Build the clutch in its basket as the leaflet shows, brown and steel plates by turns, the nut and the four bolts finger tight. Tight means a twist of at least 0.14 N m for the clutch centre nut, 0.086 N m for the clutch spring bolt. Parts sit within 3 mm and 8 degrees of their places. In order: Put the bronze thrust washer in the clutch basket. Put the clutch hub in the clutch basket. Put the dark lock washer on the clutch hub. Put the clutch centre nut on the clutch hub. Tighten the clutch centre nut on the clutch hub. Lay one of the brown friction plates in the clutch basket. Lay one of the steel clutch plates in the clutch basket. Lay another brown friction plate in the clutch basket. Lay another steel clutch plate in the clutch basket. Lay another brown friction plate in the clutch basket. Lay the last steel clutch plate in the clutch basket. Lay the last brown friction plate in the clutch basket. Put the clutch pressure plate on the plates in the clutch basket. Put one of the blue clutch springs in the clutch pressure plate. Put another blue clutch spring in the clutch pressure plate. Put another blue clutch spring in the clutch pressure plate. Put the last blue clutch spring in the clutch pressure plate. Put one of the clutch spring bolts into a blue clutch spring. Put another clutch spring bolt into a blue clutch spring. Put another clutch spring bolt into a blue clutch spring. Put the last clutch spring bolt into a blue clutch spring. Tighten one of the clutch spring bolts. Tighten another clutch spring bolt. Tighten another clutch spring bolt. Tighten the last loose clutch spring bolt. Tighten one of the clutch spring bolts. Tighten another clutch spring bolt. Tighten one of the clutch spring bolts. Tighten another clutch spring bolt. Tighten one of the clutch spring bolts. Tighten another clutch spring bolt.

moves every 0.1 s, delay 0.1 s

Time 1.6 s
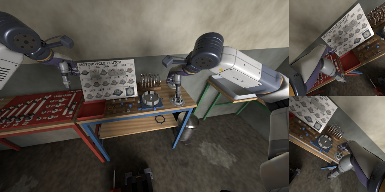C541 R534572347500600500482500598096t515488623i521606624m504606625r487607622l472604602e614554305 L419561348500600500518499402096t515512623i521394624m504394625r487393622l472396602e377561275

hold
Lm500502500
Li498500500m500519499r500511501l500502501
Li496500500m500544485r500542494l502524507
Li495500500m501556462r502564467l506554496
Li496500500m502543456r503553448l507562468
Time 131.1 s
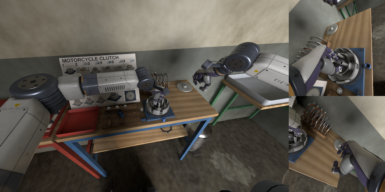C541 R571579359500600500482500598015t517526606i518568608m506543574r491540566l479539559e633547277 L519602356500600500435500424014t515473624i515433625m506456574r490460566l478461559e426548306

L500500500500481500500
L500501500500488500500
hold
hold
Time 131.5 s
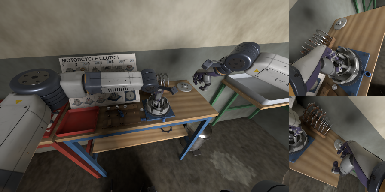C541 R571579359500600500482500598015t517526606i518568608m506543574r491540566l479539559e633547277 L519602356500600500455500411014t515473624i515433625m507456574r490460566l478461559e429544307

hold
Lt500496500i501504500
L500500500499499500500
Li500504500
Lt500497500i500504500
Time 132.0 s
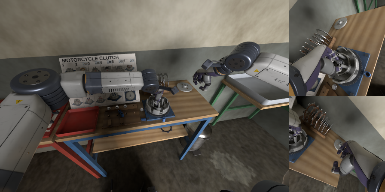C541 R571579359500600500482500598015t517526606i518568608m506543574r491540566l479539559e633547277 L519602356500600500456500410010t515471624i516435625m506456575r490460566l478461559e430544307

Lt500497500i500504500
Lt499502500i500504500
Lt501490497i502510496m500500498r500500499
L500501500500502500500t502478492i504522491m500500497r500500497l501500498
L500501500500510500500t503468486i506530484
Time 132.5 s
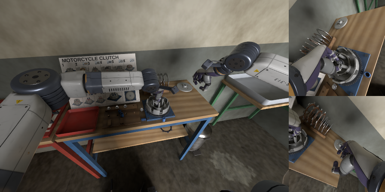C541 R571579359500600500482500598015t517526606i518568608m506543574r491540566l479539559e633547277 L519602356500600500456500410006t515469624i516439625m507456574r490460565l478461559e430544307

L500500500500518500500i505529486m500500497r500500497l501499497
L500500500500518499500i506529486m500500497r500500497
L500500500500514499500m500500497l500500498
L501500500500508500500m500500497r500500497l500500498
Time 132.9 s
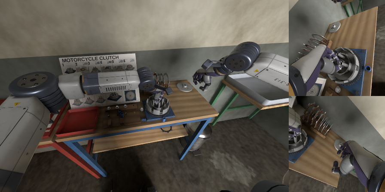C541 R571579359500600500482500598015t517526606i518568608m506543574r491540566l479539559e633547277 L519602356500600500436500423004t519467623i516440625m507456570r490460561l479460556e426547306

Li506530485m500500497l500500498
hold
Lt498471487m500500497r500499497l500499498
hold
hold
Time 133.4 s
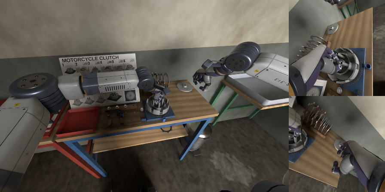C541 R571579359500600500482500598015t517526606i518568608m506543574r491540566l479539559e633547277 L519602356500600500434500425005t519467623i516440625m507456566r490460559l479460553e426548306

L501500500500505500500m500500497r500499499l500499498e500499500
L501500500500510500500e499501500
L501500499500512500500
L501500499500512499500t497470487r499499499
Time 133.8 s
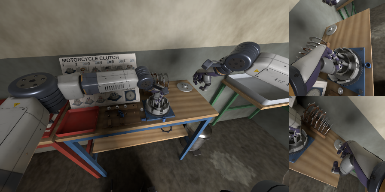C541 R571579359500600500482500598015t517526606i518568608m506543574r491540566l479539559e633547277 L519602356499600500428500431005t519467623i516440625m507455563r490458557l478458551e426548306

hold
L501500499500503500500
hold
Lt496471487m500499500r500499500
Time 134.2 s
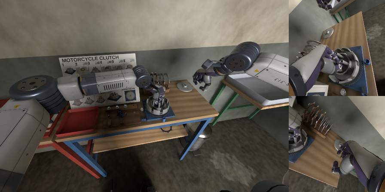C541 R571579359500600500482500598015t517526606i518568608m506543574r491540566l479539559e633547277 L519602356500600500423500437004t519467623i516440625m507455563r490458556l478458551e425549306

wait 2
Lt497485495i503516494
Lt501500500i500501500m500501500r500501500
Lt500502500i500498500
Lt500504500i500496500
hold
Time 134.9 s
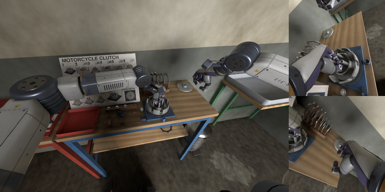C541 R571579359500600500482500598015t517526606i518568608m506543574r491540566l479539559e633547277 L519602356500600500422500437007t520469624i515438625m507455562r490458556l478458551e425549306

hold
Lt499502500m500501503r500501502l500501502
Lt497501500i499499500m500501506r500501504l500501503
Li500499500m499499507l501502506
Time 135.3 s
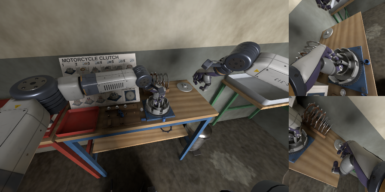C541 R571579359500600500482500598015t517526606i518568608m506543574r491540566l479539559e633547277 L520602356500600500422500437011t519472624i515435625m507456563r490458556l478458551e425549306

Lt497501500i500499500m499500507r500501506l500501504
Lt498501501
Lm500501504r500500504l500500502
Lm500500502r500500502
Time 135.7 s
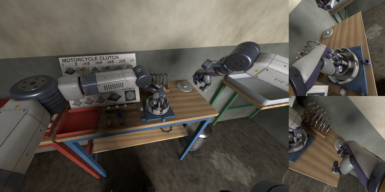C541 R571579359500600500482500598015t517526606i518568608m506543574r491540566l479539559e633547277 L519602356500600500422500437013t516473624i515434625m506457572r490460563l478460556e425549306

Lm500500502r500500502
Ll501500501
Ll501500501
L500500500500495500500
L500500500500488500500l500500501
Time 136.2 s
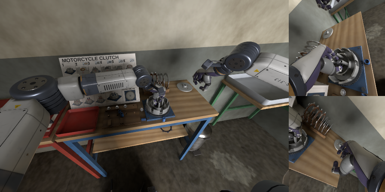C541 R571579359500600500482500598015t517526606i518568608m506543574r491540566l479539559e633547277 L519602356500600500424500435013t515473625i515434625m506457574r490460566l479460558e425549306

L500500500500479500500l500501501
L500500500500473500500
L500500500500476500500e512487501
L500500500500483500500m500499501
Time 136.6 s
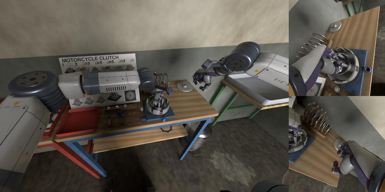C541 R571579359500600500482500598015t517526606i518568608m506543574r491540566l479539559e633547277 L519602356500600500449500414013t515473625i515434625m506457574r490460566l478461559e428545307

L500500500500491500500
hold
hold
Lt500494500i500503501
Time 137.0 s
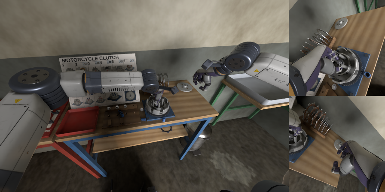C541 R571579359500600500482500598015t517526606i518568608m506543574r491540566l479539559e633547277 L519602356500600500456500410014t515473625i515434625m506456574r490460566l478461559e430543307

L500501500499500501500
Lt500494500i500504500
Lt500499500i501507500
Li501507499
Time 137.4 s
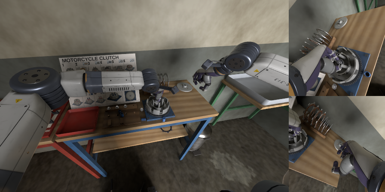C541 R571579359500600500482500598015t517526606i518568608m506543574r491540566l479539559e633547277 L519602356499600500456499410008t515469625i516437626m506456574r490460566l478461559e430543307

Lt500492498i500506498
Lt502479493i503517493m500500497r500500498l500499498
L500501500500502500500t504467486i505528486r500500497l501500497
L500501500500510500500t504465484i506531485m500500497l501499497
L500500500500518500500i505531485m500500497r500500497l501499498
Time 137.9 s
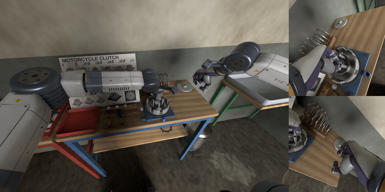C541 R571579359500600500482500598015t517526606i518568608m506543574r491540566l479539559e633547277 L519602356499600500455499411005t515468625i517440625m506456573r490460564l478461558e430543307

L500500501500518500500m500500497r500500497l501499498
L500500501500514499500m500500497l500500498
L501500500500508499500m500500497r500500497l500500498
hold
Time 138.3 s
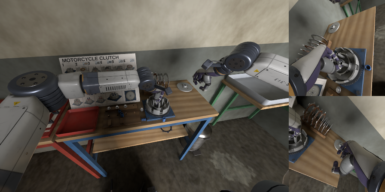C541 R571579359500600500482500598015t517526606i518568608m506543574r491540566l479539559e633547277 L519602356499600500436500423004t518467624i515439625m506455569r490460561l479460555e427546306

Lt500467484i506531484m500500497r500499497l500499498
hold
hold
L501500500499505500500t499467485m500500497r500499498l500499498
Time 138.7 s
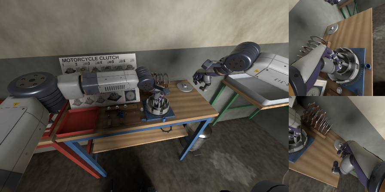C541 R571579359500600500482500598015t517526606i518568608m506543574r491540566l479539559e633547277 L519602356500600500434500425004t518467624i516439625m506455566r490459558l478459552e426547306

L501500500499510500500
L502500500500512500500
L502500500500511500500r499498499
L501500500500507500500
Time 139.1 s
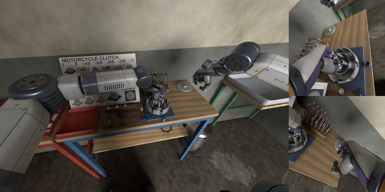C541 R571579359500600500482500598015t517526606i518568608m506543574r491540566l479539559e633547277 L519602356500600499425499434004t519467624i516440625m507455563r490459556l478458551e426549306

L501500499500503500500
L502500499t496467485
hold
hold
L500500500500500500500
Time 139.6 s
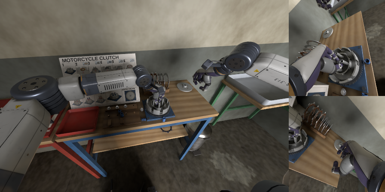C541 R571579359500600500482500598015t517526606i518568608m506543574r491540566l479539559e633547277 L519602356500600499422499437004t520466624i516439625m507455563r490457556l478458551e425550306

Lt494467485i506532484
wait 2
Lt496480493i504520492
Lt499496499i501504499
Lt500502500i500498500
Lt500503500i499496500
Lt498507500i499494500m500500502r500501501l500501501
Lt496506500i499494500m500501505r500501502
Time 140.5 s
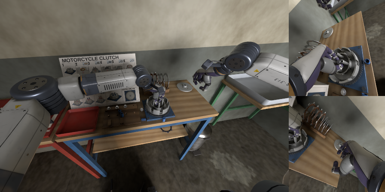C541 R571579359500600500482500598015t517526606i518568608m506543574r491540566l479539559e633547277 L519602356499600500422499437010t520470625i516435625m507455563r490457556l478458551e425550306

Lt495504500i499498500m500501504r500502506l501502505
Lt496500500m500501507r500501504l501501503
Lr501503505l501501506
Li500501500m500500505r501502504
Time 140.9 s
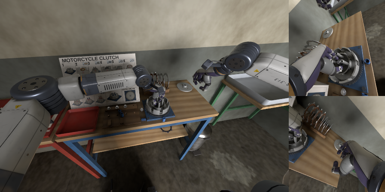C541 R571579359500600500482500598015t517526606i518568608m506543574r491540566l479539559e633547277 L519602356499600499422499437015t516474625i515432626m507457569r490459561l478460555e425550306

Ll500501504
Lm500500502r500500502l500500502
hold
Lt498499499r499499501
Lm499499501
Lr500499501
hold
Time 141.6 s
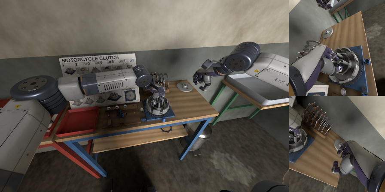C541 R571579359500600500482500598015t517526606i518568608m506543574r491540566l479539559e633547277 L519602356499600499422499437013t515473624i515433626m506456574r490460565l478460559e425550306

hold
L501500500500496500500
L501500500500491500500
L501500499500482500500
L501500499500473500500
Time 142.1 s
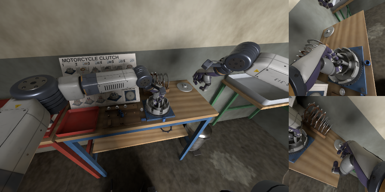C541 R571579359500600500482500598015t517526606i518568608m506543574r491540566l479539559e633547277 L519602356500600499428499430013t514473624i515433626m506456574r490460566l478460559e426548306

L500500499500474500500t501500501
L500500500500481500500
L500500501500490500500
Lm501500501
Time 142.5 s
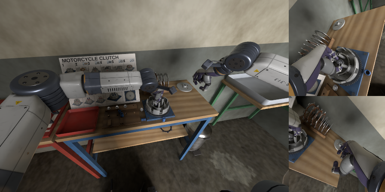C541 R571579359500600500482500598015t517526606i518568608m506543574r491540566l479539559e633547277 L519602356500600500453500412014t515473625i515433626m506456574r490460566l478460559e429545307

hold
hold
L499501500t500494500i500506500
L499501499m499500500
Lt500493500i501506500
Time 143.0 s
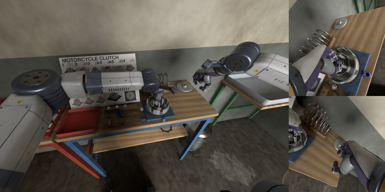C541 R571579359500600500482500598015t517526606i518568608m506543574r491540566l479539559e633547277 L519602356500600500455500411012t515472625i515434626m507456575r490460566l478460559e429545307

Lt500499500i501507500
Lt501487496i502513496m500500498r500500499
Lt502475490i504525489m500500497r500500497l500500498
L500501500t504465483i506533482m500500497l501500497
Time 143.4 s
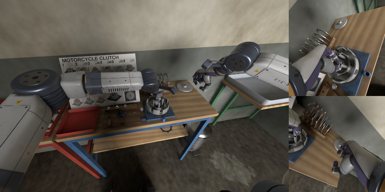C541 R571579359500600500482500598015t517526606i518568608m506543574r491540566l479539559e633547277 L519602356500600500455500411005t515468625i515439626m506456573r490460565l478460559e429545307

L500501500500501500500i506532484m500500497r500500497
L500500500500509500500t505465484m500500497r500500497l501499498e496499499
L500500500500517500500t505466484i506532484m500500497l500500498
L500500500500518500500m500500497r500500497l500500498
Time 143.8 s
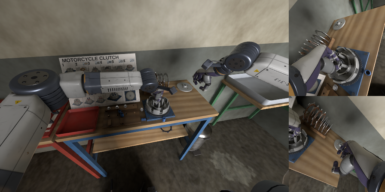C541 R571579359500600500482500598015t517526606i518568608m506543574r491540566l479539559e633547277 L519602356500600500448500415004t516467624i516439626m506456570r491460561l479460556e429545307

L501500500500514500500
L501500500500508500500t502466484m500500497r500500497l500499498
hold
hold
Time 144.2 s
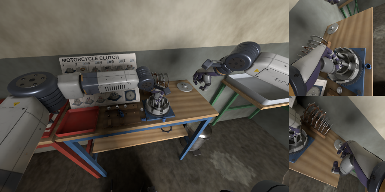C541 R571579359500600500482500598015t517526606i518568608m506543574r491540566l479539559e633547277 L519602356499600500434500425004t518467624i515440625m506455567r491460559l479460554e426547306

Lt500466484m500500497r499499499l500499498
hold
hold
L501500499500505500500t499467484m500500498r500499499
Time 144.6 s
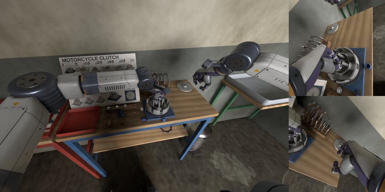C541 R571579359500600500482500598015t517526606i518568608m506543574r491540566l479539559e633547277 L519602356500600500434500425004t518467624i515440625m506455564r490459557l478458552e426547306

L501500499500510500500
L501500500500512500500
L501500499500512500500i507533483r500498499
hold
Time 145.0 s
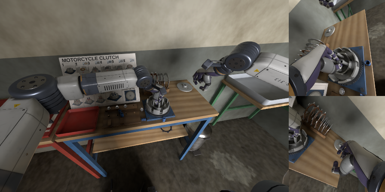C541 R571579359500600500482500598015t517526606i518568608m506543574r491540566l479539559e633547277 L519602356499600500425500434004t519466624i515439626m506455563r490459556l478458551e425548306

L501500499499503500500
Lt498467485
hold
L501500499
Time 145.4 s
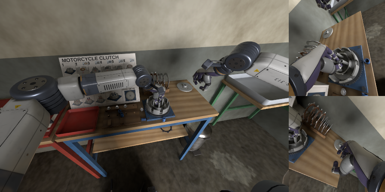C541 R571579359500600500482500598015t517526606i518568608m506543574r491540566l479539559e633547277 L519602356499600500422499437004t519466624i515439626m506455563r490457556l478458551e425550306

hold
Lt497467485
hold
hold
Lt498483494i503518493
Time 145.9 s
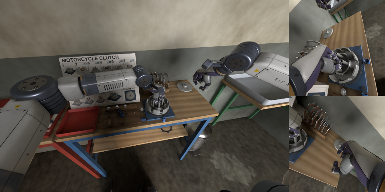C541 R571579359500600500482500598015t517526606i518568608m506543574r491540566l479539559e633547277 L519602356499600500422499437004t518467624i515439626m506455563r490457556l478458551e425550306

Lt501500500i500501500
Lt501502500i500498500
Lt500504500i500496500
Lt499506499i500494499m500500502r500501502l500501501
Lt498506499m500503504r500503503l500502504
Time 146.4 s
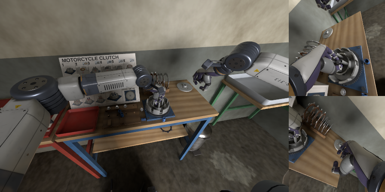C541 R571579359500600500482500598015t517526606i518568608m506543574r491540566l479539559e633547277 L519602356499600500422499438009t518470625i515436626m506455563r490457556l478458551e425550306

Lt498503500i500498500m500501507r500502506l500501503
Lt498500500m500500504r500501504l501501506
Lm500499505l501501504
Lt499499500m500500505r500500502l501501504
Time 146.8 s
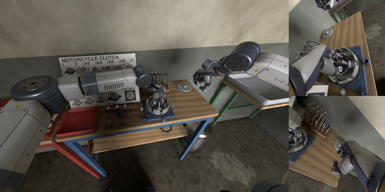C541 R571579359500600500482500598015t517526606i518568608m506543574r491540566l479539559e633547277 L519602356499600500422499438014t516474624i515432626m506457569r490459561l478460556e425550306

Lm500500505r500500502l500500502
Lm500500502r500500502
Lm500500501r500500502l500500501
Lm500500501r500500502
Lr500500502
hold
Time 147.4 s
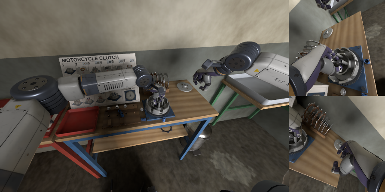C541 R571579359500600500482500598015t517526606i518568608m506543574r491540566l479539559e633547277 L519602356499600500422499437013t516473624i515433626m506457574r490459565l479461560e425550306

hold
L500500500500494500500
L500500500500488500500
L500500500500479500500e506486500
L500499500500473500500
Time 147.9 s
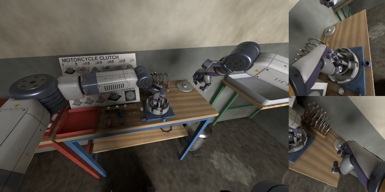C541 R571579359500600500482500598015t517526606i518568608m506543574r491540566l479539559e633547277 L519602356500600499434499425013t515473624i515433626m506457574r490459566l479461560e426547306

L500500500501476500500
L500501500500483500500
L500501500500491500500
hold
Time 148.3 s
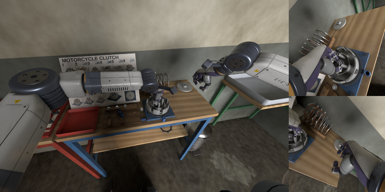C541 R571579359500600500482500598015t517526606i518568608m506543574r491540566l479539559e633547277 L519602356500600500455500411013t515473624i515433626m506457574r490459566l479461560e429544307

hold
hold
L500500501t500496500i500505500
hold
Li500506500
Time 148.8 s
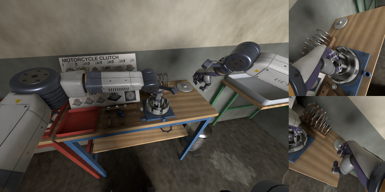C541 R571579359500600500482500598015t517526606i518568608m506543574r491540566l479539559e633547277 L519602356500600500456500410009t516471624i515436626m506457574r490459566l479461560e430544307

Lt499496500i500506500
Lt500495499i501507498
Lt501482494i503518493m500500497r500500498l500500498
L500501500t503471488i505529486r500500497l501500497
L500501500500501500500t504468486i506531485m500500497
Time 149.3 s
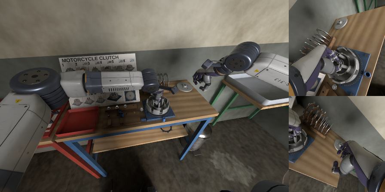C541 R571579359500600500482500598015t517526606i518568608m506543574r491540566l479539559e633547277 L519602356500600500456500410006t515469624i516439625m507456573r490459565l478461559e430544307

L500500500500509500500t505468486i506531485m500500497r500500497l501499497
L500500500500518500500m500500497r500500497
L500500500500518500500m500500497l500500498
L500500500500514500500m500500497r500500497l500500498e494503499
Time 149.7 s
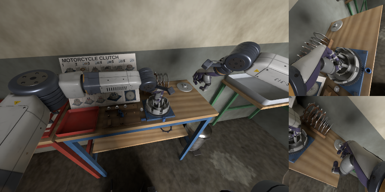C541 R571579359500600500482500598015t517526606i518568608m506543574r491540566l479539559e633547277 L519602356500600500442500419005t516468624i516440625m507456570r490459561l479460555e428545306

L500500500499508500500
Lt501469486m500500497r500499497l500499498
hold
Lm500500497l500499498
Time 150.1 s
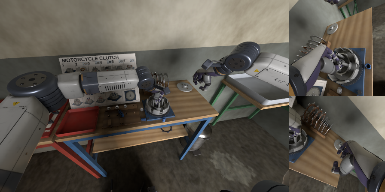C541 R571579359500600500482500598015t517526606i518568608m506543574r491540566l479539559e633547277 L519602356499600499434499425004t518467624i516440625m507456566r490459558l479460553e426546306

Li506531484m500500497r499499498
hold
hold
L501500499500505500500
L501500499500510500500
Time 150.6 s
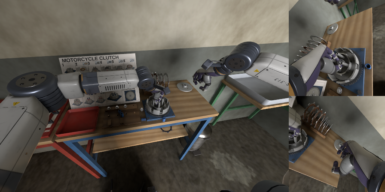C541 R571579359500600500482500598015t517526606i518568608m506543574r491540566l479539559e633547277 L519602356499600499434499425004t518467624i516440625m507456563r490458556l478459551e426547306

L501500500500512500500
L501500500500511500500t499470486m500499500r500499500l500499499
L501500500500507499500
hold
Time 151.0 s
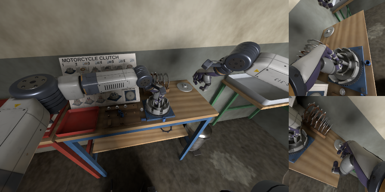C541 R571579359500600500482500598015t517526606i518568608m506543574r491540566l479539559e633547277 L519602356499600500423499436004t519467624i516440625m507456563r490458556l478458551e425549306

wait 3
Lt498484495i503517494
Lt501500500i500501500
Lt500502500i500498500
Lt500504500i500496500
Li500496500
